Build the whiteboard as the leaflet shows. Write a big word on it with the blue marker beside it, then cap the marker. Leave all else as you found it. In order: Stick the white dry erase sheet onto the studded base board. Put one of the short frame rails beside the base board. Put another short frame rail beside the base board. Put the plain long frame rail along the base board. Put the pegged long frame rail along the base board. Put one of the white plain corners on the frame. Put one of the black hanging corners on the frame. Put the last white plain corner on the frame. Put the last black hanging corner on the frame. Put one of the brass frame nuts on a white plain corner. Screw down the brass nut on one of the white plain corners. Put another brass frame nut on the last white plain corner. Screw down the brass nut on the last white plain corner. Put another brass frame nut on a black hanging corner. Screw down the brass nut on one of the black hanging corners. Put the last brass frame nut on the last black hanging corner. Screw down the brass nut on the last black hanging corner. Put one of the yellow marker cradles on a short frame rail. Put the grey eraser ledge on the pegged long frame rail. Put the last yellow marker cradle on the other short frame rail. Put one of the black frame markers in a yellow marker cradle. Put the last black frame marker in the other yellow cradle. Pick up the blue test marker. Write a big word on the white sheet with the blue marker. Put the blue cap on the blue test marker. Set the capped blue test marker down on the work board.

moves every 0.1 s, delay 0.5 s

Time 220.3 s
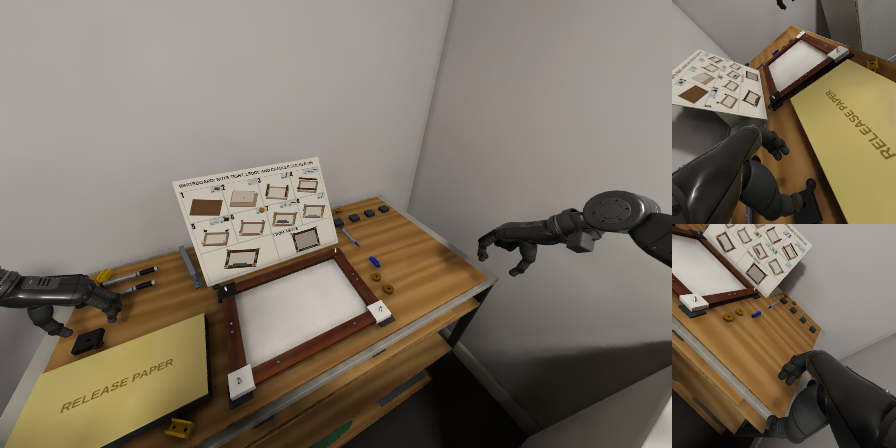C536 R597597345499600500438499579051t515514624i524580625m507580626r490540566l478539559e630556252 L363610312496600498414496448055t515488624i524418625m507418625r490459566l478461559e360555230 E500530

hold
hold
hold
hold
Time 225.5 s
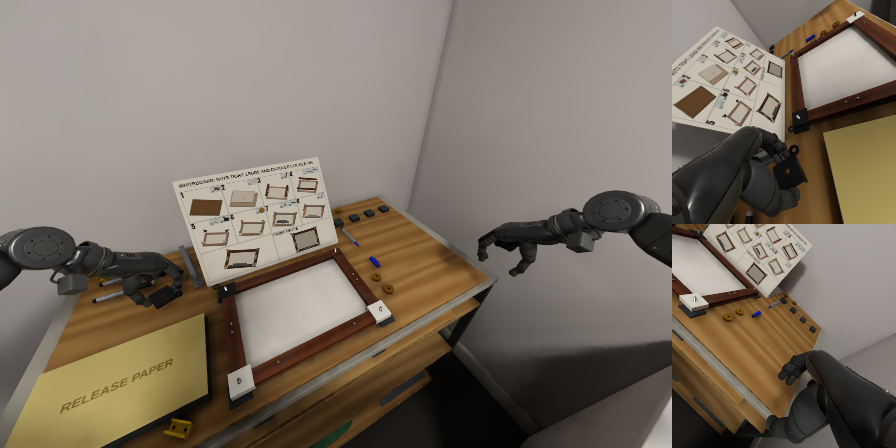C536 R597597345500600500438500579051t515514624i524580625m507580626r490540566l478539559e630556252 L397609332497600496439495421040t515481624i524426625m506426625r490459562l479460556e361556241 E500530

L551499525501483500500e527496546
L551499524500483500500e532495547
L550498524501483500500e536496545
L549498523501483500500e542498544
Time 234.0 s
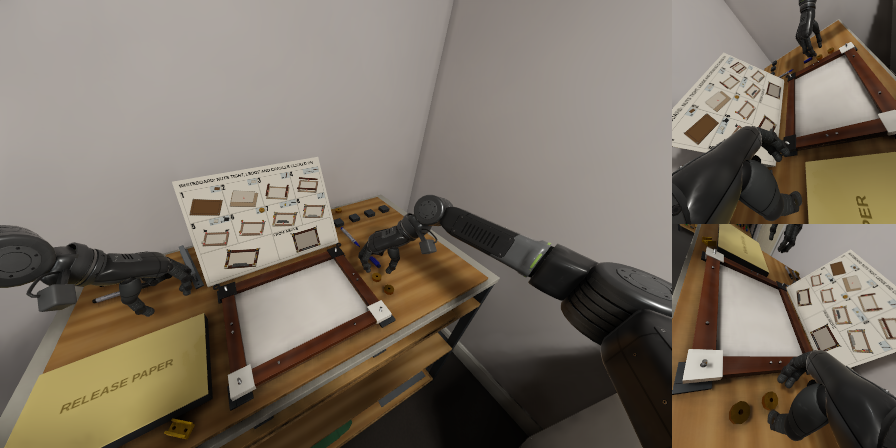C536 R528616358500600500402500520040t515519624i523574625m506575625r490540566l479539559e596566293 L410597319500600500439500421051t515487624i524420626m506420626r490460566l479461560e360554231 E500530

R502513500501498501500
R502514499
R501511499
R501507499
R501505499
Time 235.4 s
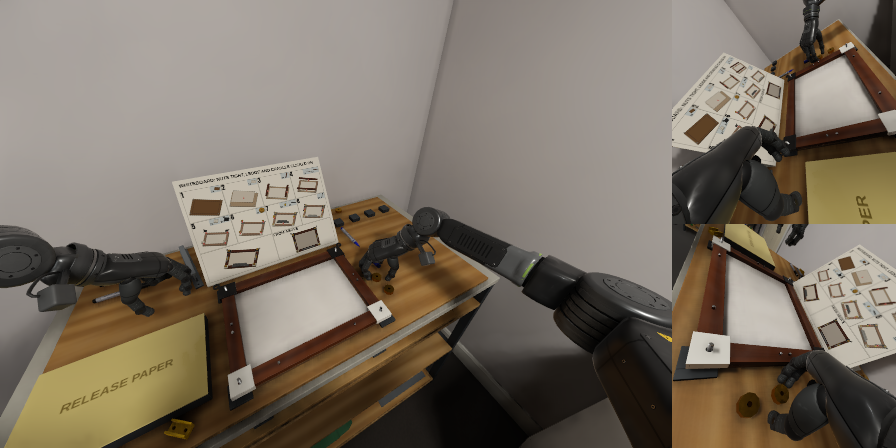C536 R528624358500600500402500518038t515520624i523573625m506574625r490540566l479539559e595571293 L410597319500600500439500421051t515487624i524420626m506420626r490460566l479461560e360554231 E500530

Rt501509498r500500497
Ri500494499r500500497l501501498
Rt501509498i500494498m499496499l500500498
Rr500500497l500500498
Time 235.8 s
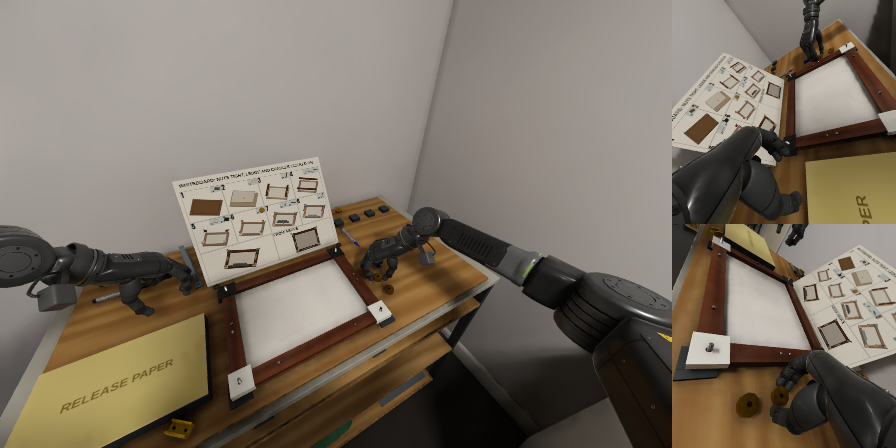C536 R528624358500600500402500518023t515529624i523567625m507567625r490540565l479539559e595571293 L410597319500600500439500421051t515487624i524420626m506420626r490460566l479461560e360554231 E500530

Rt501510497i499494498l500500498
R500497499r500501497l500501498
R500493499
R500486498
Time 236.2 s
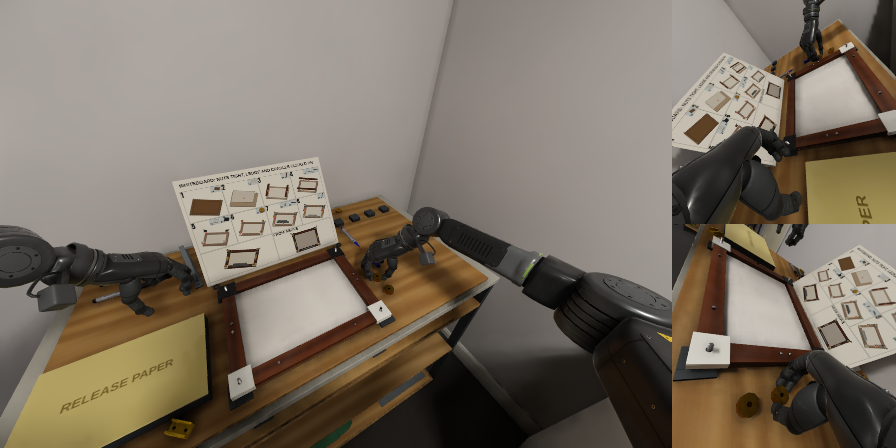C536 R528624358500600500402500518020t515530624i524566626m507565624r491540561l479540555e595571293 L410597319500600500439500421051t515487624i524420626m506420626r490460566l479461560e360554231 E500530

R501478495r499501499l500501498e505487500
R500472487
R499469476499500501500
R498474464498501502500r500501499 L502498499
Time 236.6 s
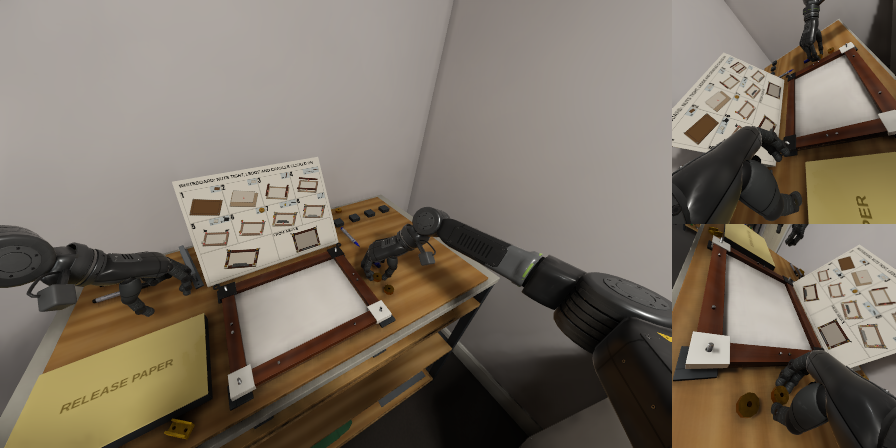C536 R528624358500600500402500518020t515530624i524566625m506565625r491540559l479540553e595571293 L410597319500600500439500421051t515487624i524420626m506420626r490460566l479461560e360554231 E500530

R498483455
R497493451499501502500e526495479
R496500453499501502500
R497506465498501502500
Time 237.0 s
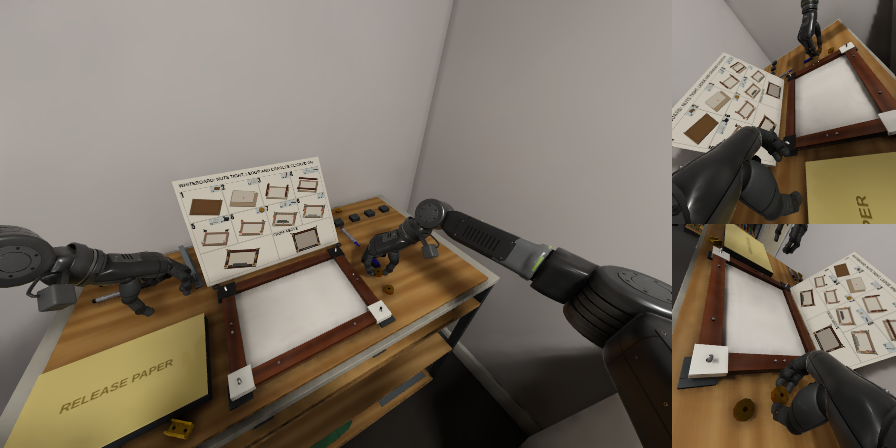C536 R528616356500600501402500518020t515531624i524566625m506565625r490542557l478541551e598566292 L410597319500600500439500421051t515487624i524420626m506420626r490460566l479461560e360554231 E500530

R499509478
R500508489
R500506496
hold
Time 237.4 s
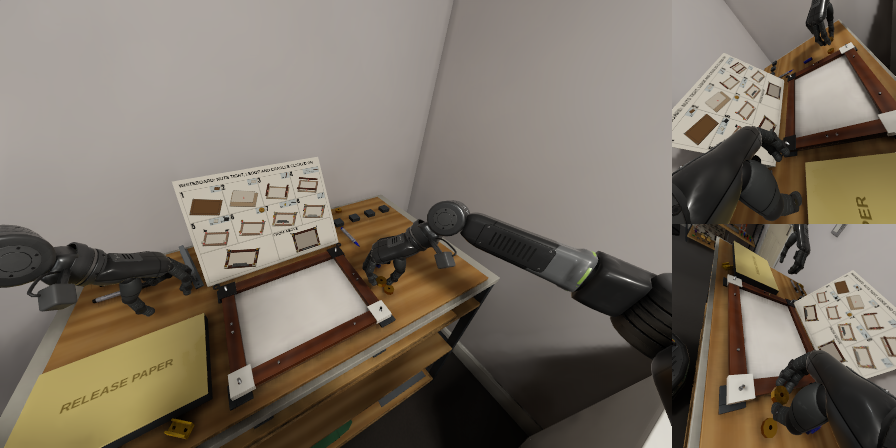C536 R526609337497600499402498519020t515531624i524566625m506565625r490542556l478542551e610563283 L410597319500600500439500421051t515487624i524420626m506420626r490460566l479461560e360554232 E500530

hold
R501499499
hold
hold
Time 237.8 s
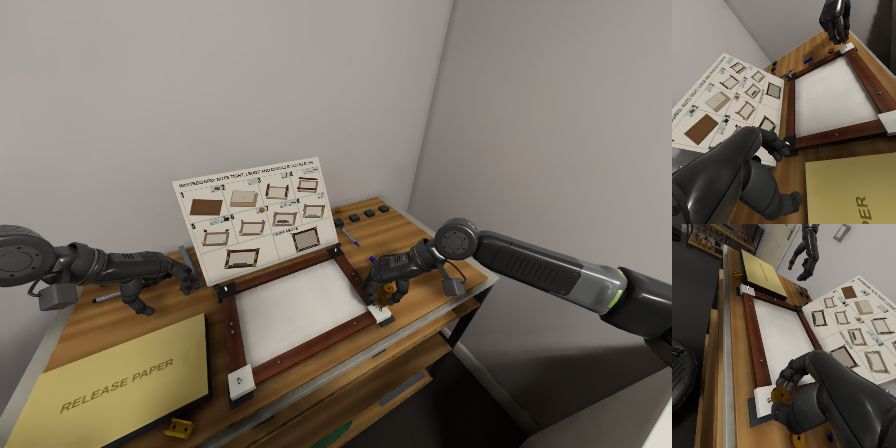C536 R525612329496600498402497520020t515531624i524566625m506565625r490542556l478542551e612564280 L410597319500600500439500421051t515487624i524420626m506420626r490460566l479461560e360554232 E500530

R501500499
hold
R501502499
R501503499
R501504500
R501503500
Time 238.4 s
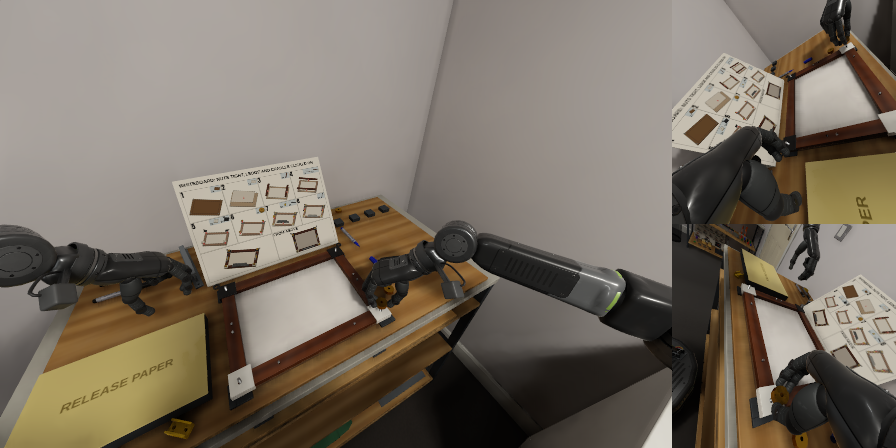C536 R525613328496600498402497520020t515531624i524566625m506565625r490542556l478542551e612565280 L410597319500600500439500421051t515487624i524420626m506420626r490460566l479461560e360554232 E500530

R501502499
R501501499
Rt501509498i499493498m501496499
hold
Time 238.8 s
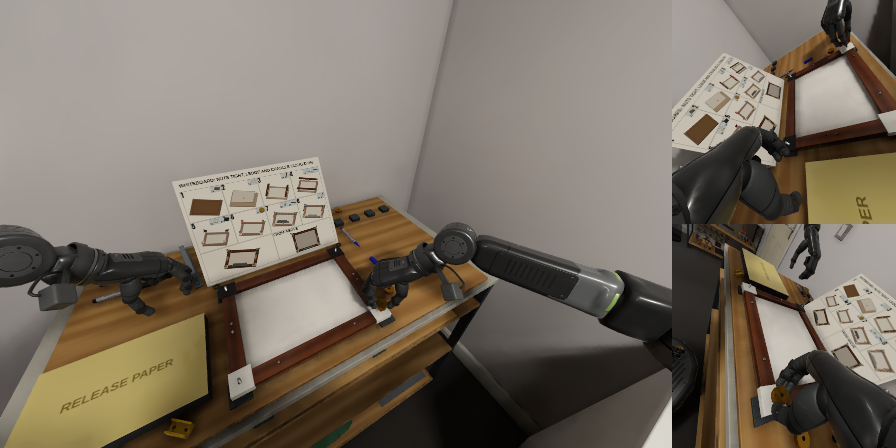C536 R525614328496600498402497520020t515531624i524566625m506565625r490542556l478542551e612565280 L410597319500600500439500421051t515487624i524420626m506420626r490460566l479461560e360554232 E500530

hold
R501500499t502520494i498488497m500492497r500500501l500500501
R501501499t504532486i497482494m499486494
R501503499t505536484i497480493m499484493
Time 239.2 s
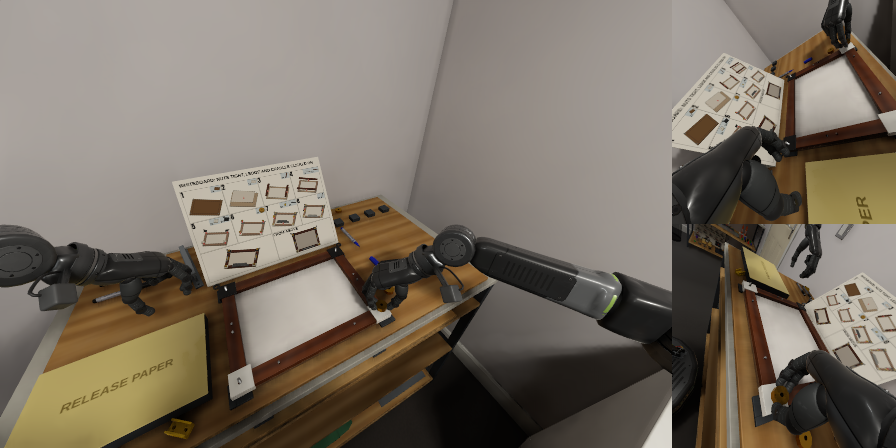C536 R525616328496600497402497520020t515530624i524566625m506565625r490542556l478542551e612566280 L410597319500600500439500421051t515487624i524420626m506420626r490460566l479461560e360554232 E500530

R501503499t504527489i498485495m499489495
Rt501509498i500495499m500496499
Rt500499500i500501500m500501500
Rt500498500i500501500m500502500
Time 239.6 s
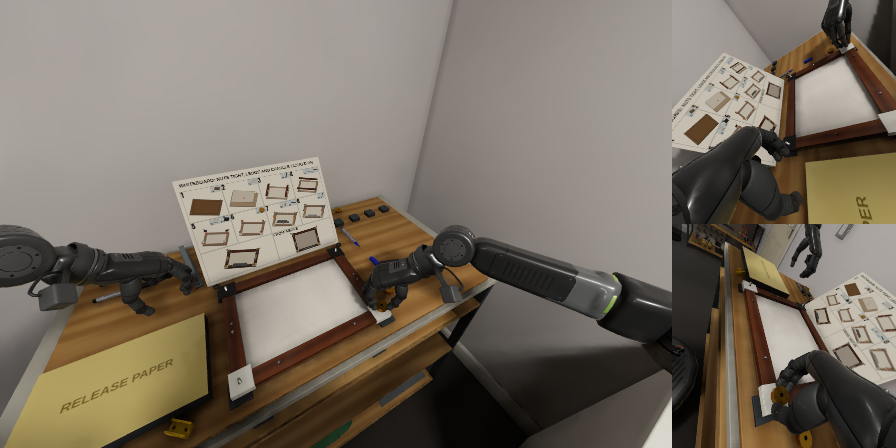C536 R525616328496600498402497520019t515531624i524565625m507564625r490542557l478542551e612566280 L410597319500600500439500421051t515487624i524420626m506420626r490460566l479461560e360554232 E500530

Rt500498500i500502500m500502500
Rt500497500i500502500m500502500
Rt500497500i500503500m501503500
hold
Ri499500500
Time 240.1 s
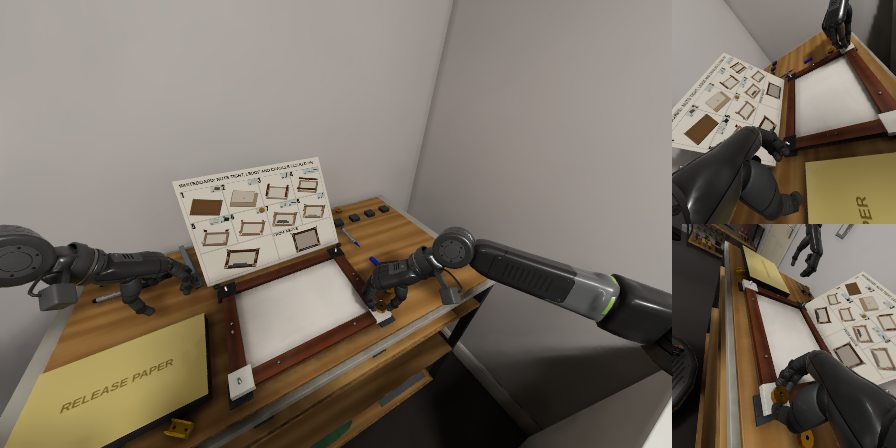C536 R525617329496600498402497520021t515530624i524567625m507565625r490542557l478542552e612566280 L410597319500600500439500421051t515487624i524420626m506420626r490460566l479461560e360554232 E500530

Rt501498500i500499500r500499502l500500501
R500499500m499500500r500497504l501497503
R496500500502500498500r500498507l501497504
R492501499503500496500t500499500i500501500l500499502
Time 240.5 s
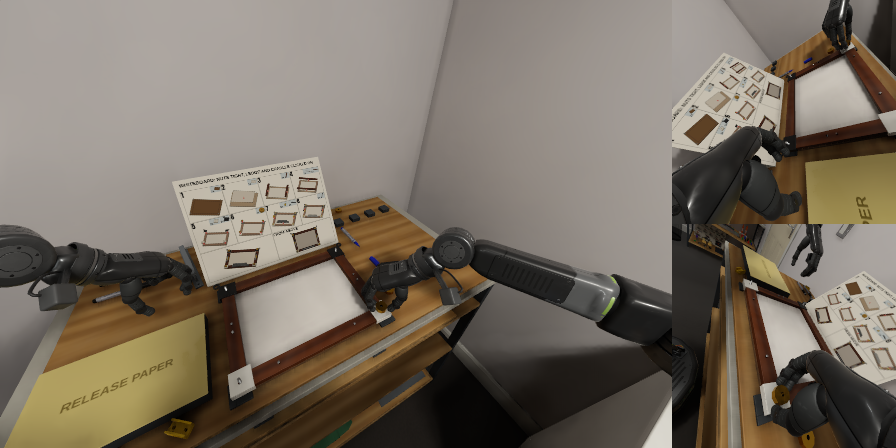C536 R525617328496600497402497520027t514527624i524570625m507568625r490542557l478542552e612567280 L410597319500600500439500421051t515487624i524420626m506420626r490460566l479461560e360554232 E500530

R489500492l500500502
R486499487m500501500r500500502l500500502
R481499490e492497508
R479499499t502505500r500500501l501500502 L500499499
R482499511t501507500
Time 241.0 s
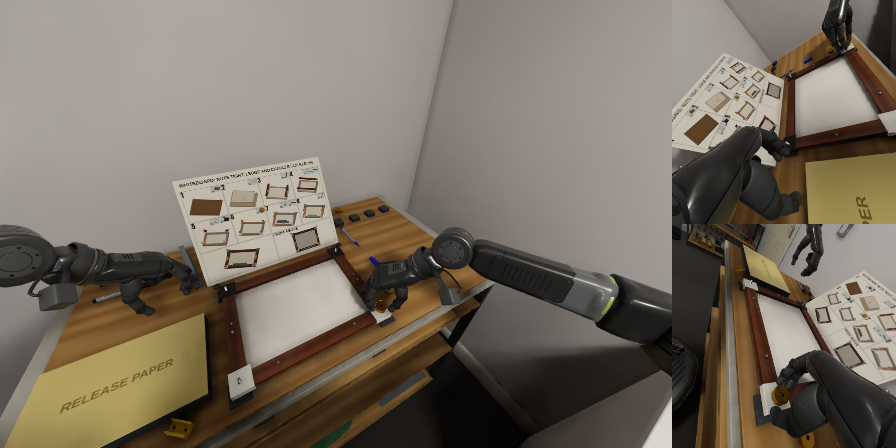C536 R524617329498600499402498520029t515525624i524569625m506569625r490540562l479539555e611566281 L410597319500600500439500421051t515487624i524420626m506420626r490460566l479461560e360554232 E500530

R490499519t499508500l500500502
R502499521t495507499
R513500519t493503499l500500501
R521500510t493498500
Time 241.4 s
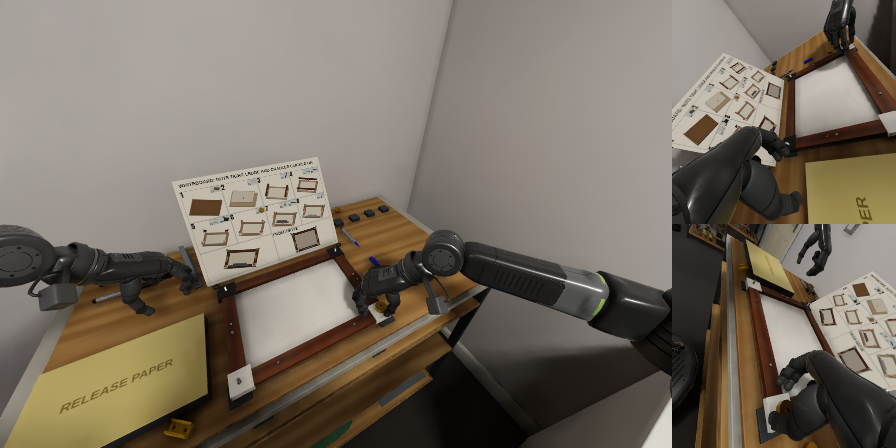C536 R518618326500600500402500520036t516519625i524570625m506570625r490540565l478539557e608565284 L410597319500600500439500421051t515487624i524420626m506420626r490460566l479461560e360554232 E500530

R524500500t494494501
R520500488t497491501
R512501480t500490501
R499500478t503493501
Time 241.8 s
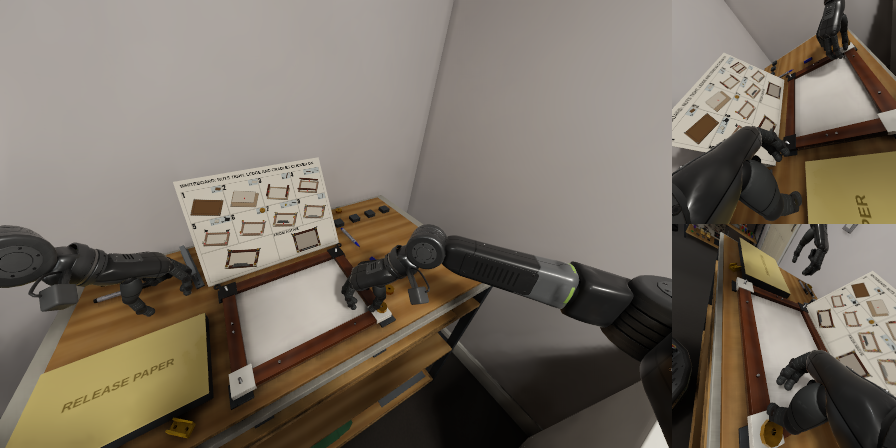C536 R515617331500600500402500520026t520529624i524570625m506570625r490540565l478539559e605566288 L410598319500600500439500421051t515487624i524420626m506420626r490460566l479461560e361554232 E500530

R489499481t505496501e501496500
R482499489t507500501
R479499499t507504500
R482499510t505508499
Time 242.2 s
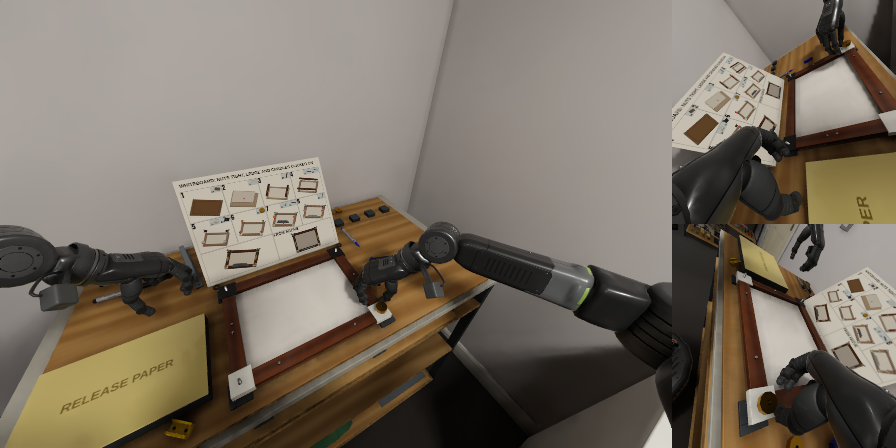C536 R522618332500600500402500520027t510528624i524570625m506570625r490540565l479539559e609566283 L410598319500600500439500421051t515487624i524420626m506420626r490460566l479461560e360554232 E500530

R490498519t501510499
R501498522t497510499
R512499520501500500500t493506499
R521501511t491501500
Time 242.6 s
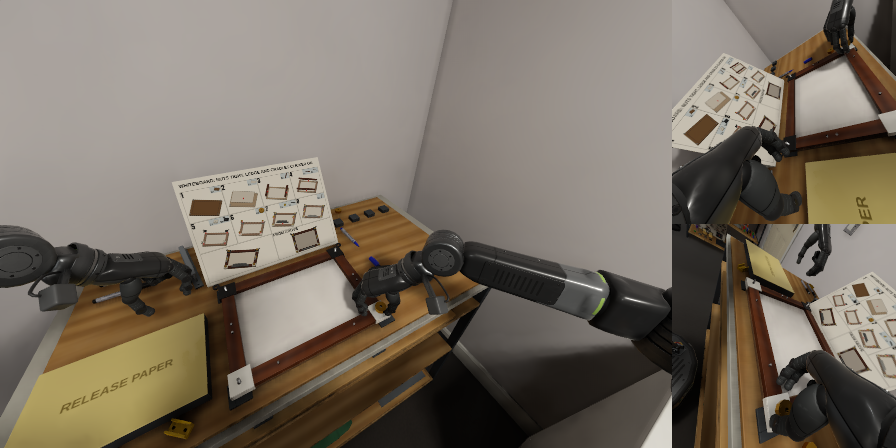C536 R518618326500600500402500520040t514515625i524570625m506570625r490540565l479539559e608566284 L410597319500600500439500421051t515487624i524420626m506420626r490460566l479461560e360554232 E500530

R525501501t491495501
R521501489t493491502
R512501480t497489502
R499499477t501491501
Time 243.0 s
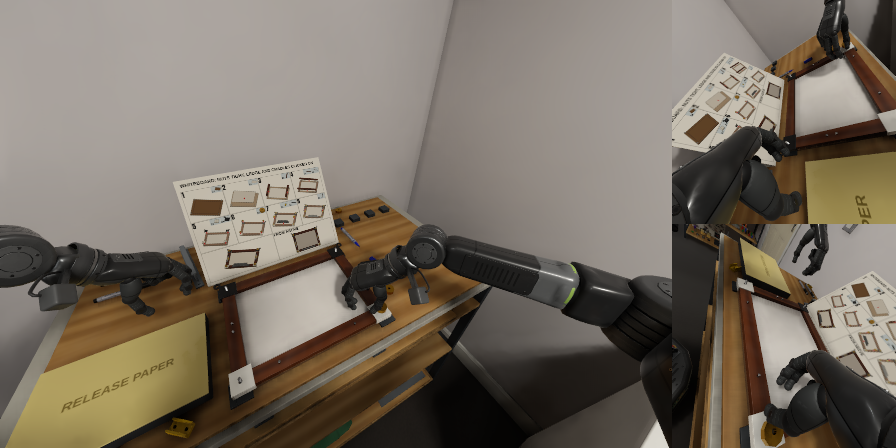C536 R515617331500600500402500520028t523527624i524570625m506570625r490540565l479539559e605566288 L410597320500600500439500421051t515487624i524420626m506420626r490460566l479461560e361554232 E500530

R489499481t505494501e501496500
R482499490t508499501
R478499499t508504500
R481499510t506509500
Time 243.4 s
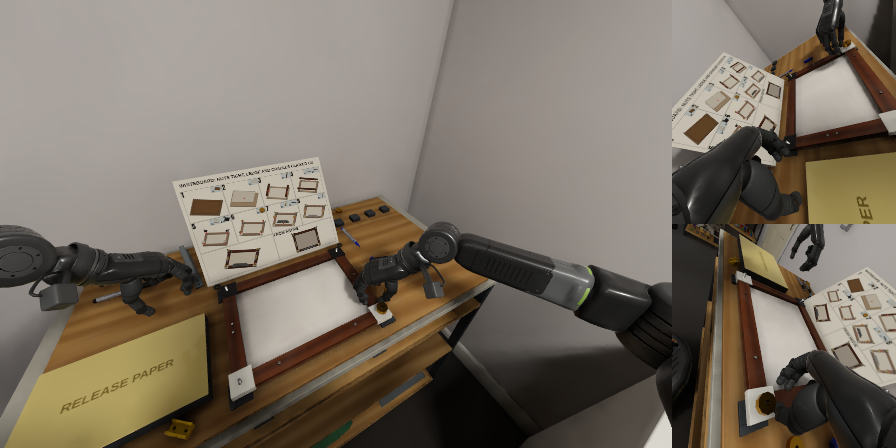C536 R522618332500600500402500520025t511530623i524570625m506570625r490540565l479539559e609566283 L410597319500600500439500421051t515487624i524420626m506420626r490460566l479461560e360554232 E500530

R489498519t502513499
R501498522t498512499
R512499520t493508499
R521500511t491502499
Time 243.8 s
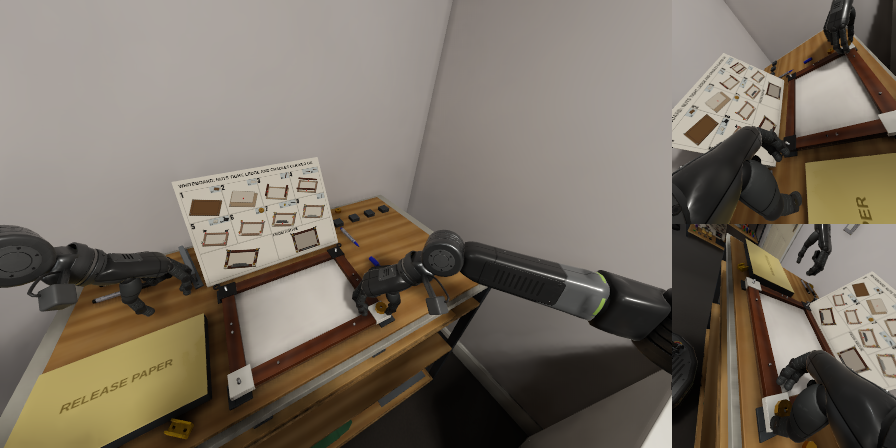C536 R520618326500600500402500520041t511514625i524570625m506570625r490540565l479539559e609565283 L410597319500600500439500421051t515487624i524420626m506420626r490460566l479461560e360554232 E500530

R525500501t492497500
R521501489t494492501
R512501480t498488502
R500501478t501488503
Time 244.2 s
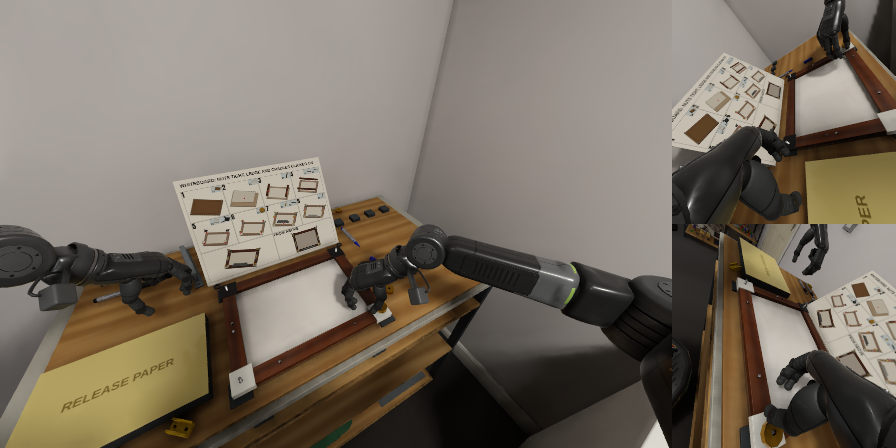C536 R515617331500600500402500520028t523527624i524570625m506570625r490540565l479539559e605566288 L410597319500600500439500421051t515487624i524420626m506420626r490460566l479461560e361554232 E500530

R489500479t506491502e501496500
R481499488t509497501
R478499499t509504500
R482499511t507508500
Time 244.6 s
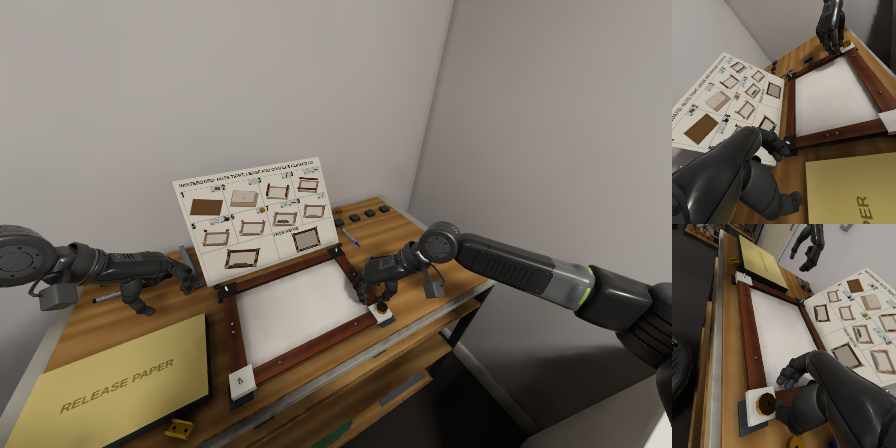C536 R522617332500600501402499520022t511533622i524570625m506570625r490540565l479539559e609566283 L410597319500600500439500421051t515487624i524420626m506420626r490460566l479461560e360554232 E500530

R489498519t502512500
R501498521t498511499
R512499520t494508499
R521500511t492502499
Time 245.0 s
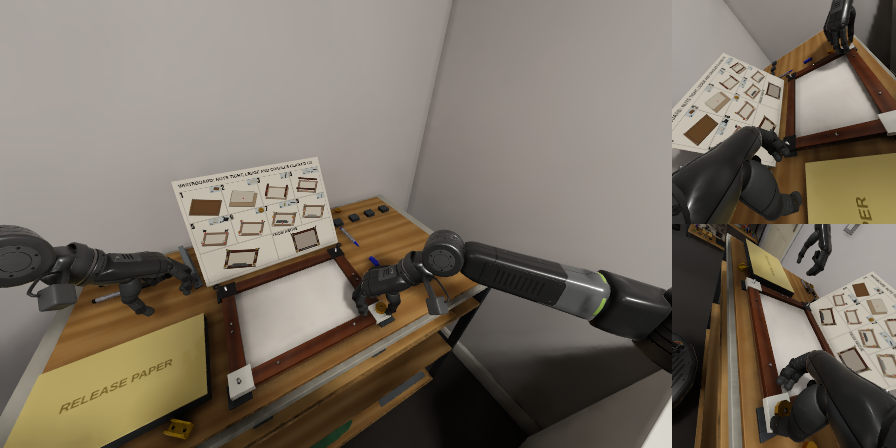C536 R519618326500600500402500520041t511514625i524570625m506570625r490540565l479539559e609565283 L410597319500600500439500421051t515487624i524420626m506420626r490460566l479461560e360554232 E500530

R524500501t491496501
R521501489t493491502
R513501481t496488502
R501501477t501487502
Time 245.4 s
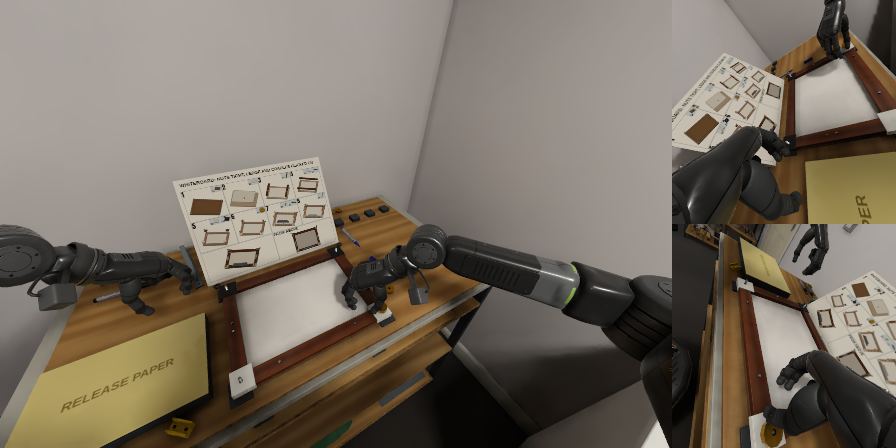C536 R515617331500600500402500520029t524526625i524570625m506570625r490540565l479539559e605566287 L410597319500600500439500421051t515487624i524420626m506420626r490460566l479461560e360554232 E500530

R489500479t506490502e501497500
R481500488t509497501
R478499499t509504501
R482499511t507509500
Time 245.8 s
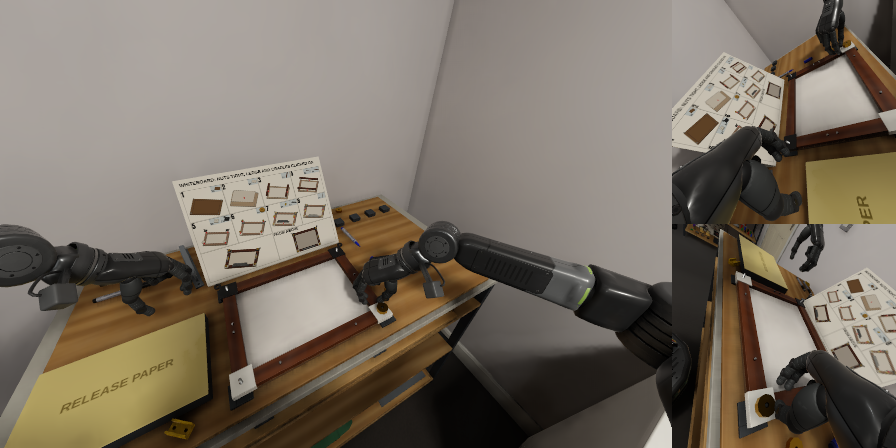C536 R523617331500600501402499520023t509532623i524570625m506570625r490540565l479539559e610566282 L410597319500600500439500421051t515487624i524420626m506420626r490460566l479461560e360554231 E500530

R489498519t503512499
R501498521t498512498
R511499520t494510498
R520500511t492503499
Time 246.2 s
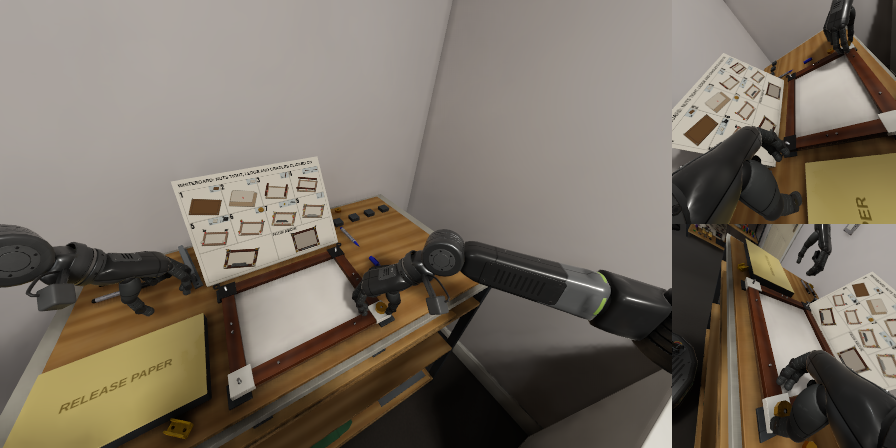C536 R518617325500600500402500520042t513513625i524570625m506570625r490540565l479539559e608565284 L410597319500600500439500421051t515487624i524420626m506420626r490460566l479461560e360554232 E500530

R524501501t491497501
R521501489t493493502
R516501482t495486503
R513502484t499480505
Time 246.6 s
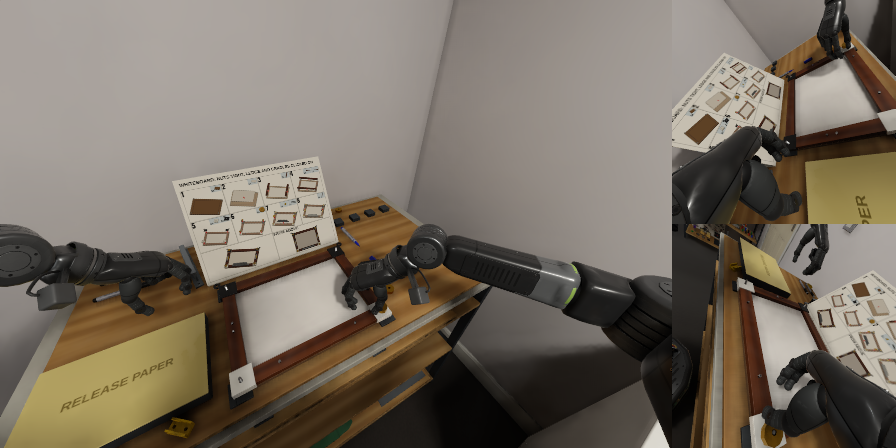C536 R516617332500600500402500520027t522528623i524570625m506570625r490540565l479539559e605566287 L410597319500600500439500421051t515487624i524420626m506420626r490460566l479461560e361554232 E500530

R512503489t504474506e507496493
R510505493t507472506e504497496
Rt510473505
Rt509487502
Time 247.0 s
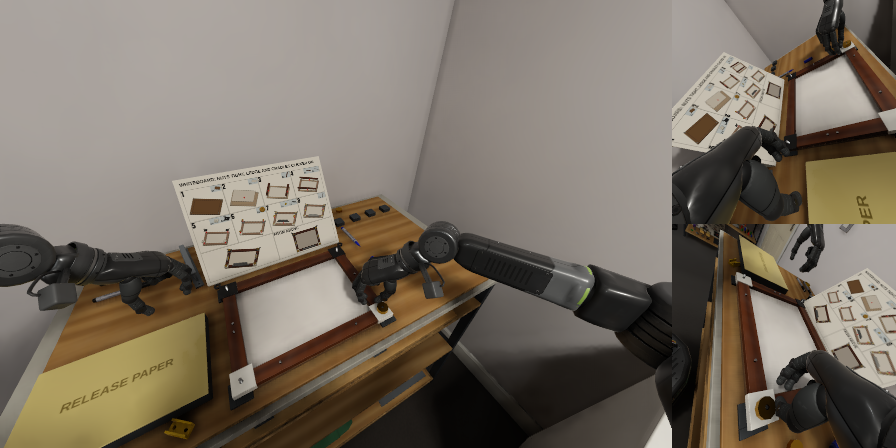C536 R522617331499600501402499520013t510542619i524570625m506570625r490540565l479539559e610566282 L410597319500600500439500421051t515487624i524420626m506420626r490460566l479461560e361554231 E500530

Rt504504500
Rt501511499
hold
hold
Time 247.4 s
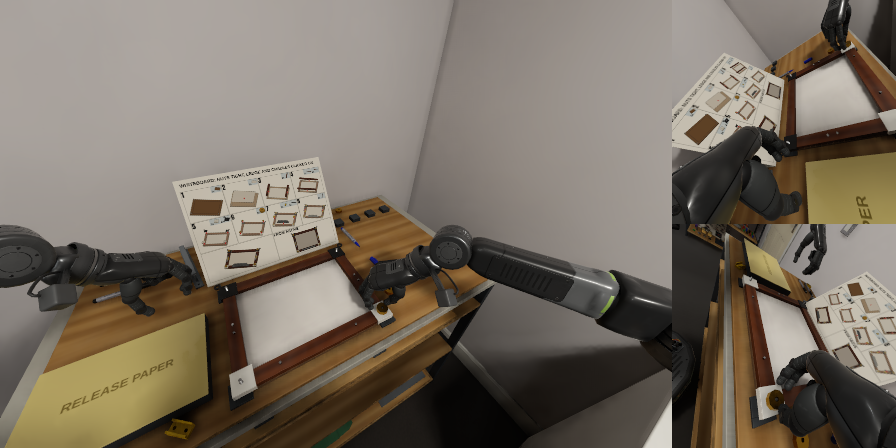C536 R525617329500600501402500520030t508525624i524570625m506570625r490540565l479539559e612565281 L410597319500600500439500421051t515487624i524420626m506420626r490460566l479461560e360554232 E500530

R500499500
Rt500501500r500500501
hold
hold
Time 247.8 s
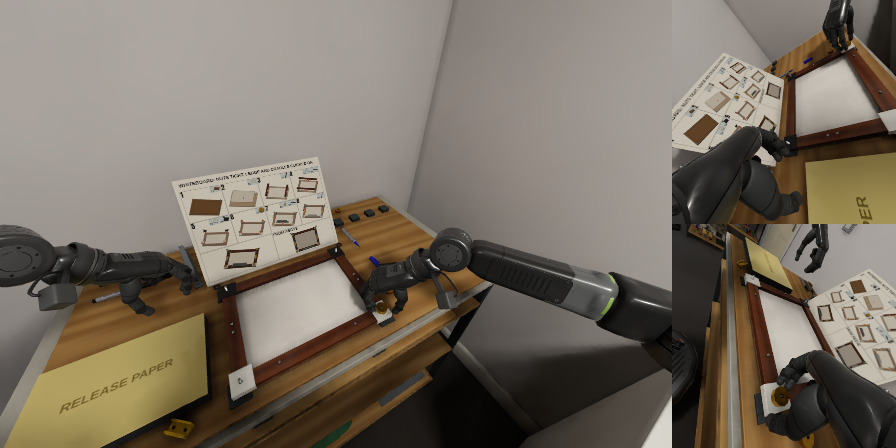C536 R525618328500600500402500520037t516518625i524570625m506570625r490540565l479539559e612565280 L410597319500600500439500421051t515487624i524420626m506420626r490460566l479461560e360554232 E500530

hold
hold
R501499499500497500500
R501499500500481500500
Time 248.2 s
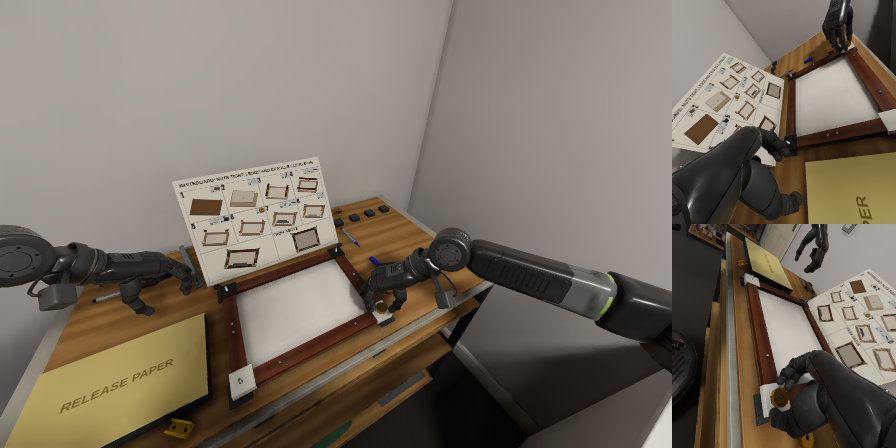C536 R525618329500600500402500520032t515523624i524570625m506570625r490540566l479539559e612565281 L410597319500600500439500421051t515487624i524420626m506420626r490460566l479461560e360554232 E500530

R501499500500463500500
R500500500500452500500
R500499500500448500500
R499499500500447500500e459500529
R500499500500447500500
R500499500500447499500
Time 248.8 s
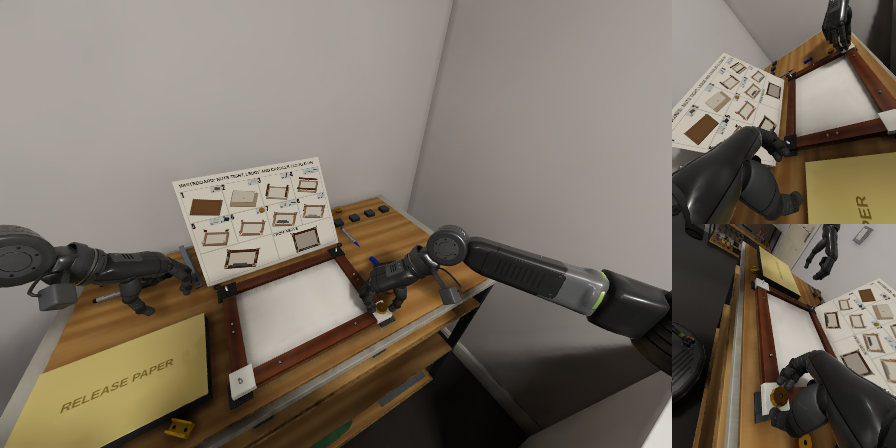C536 R525618329500600500400500503032t515523624i524570625m506570625r490540566l479539559e610566282 L410597319500600500439500421051t515487624i524420626m506420626r490460566l479461560e360554232 E500530

R500499500500446499500e454493522
R500499499500446499500e457483519
R500499499500448499500e462470516
R501499500500463499500e474473510
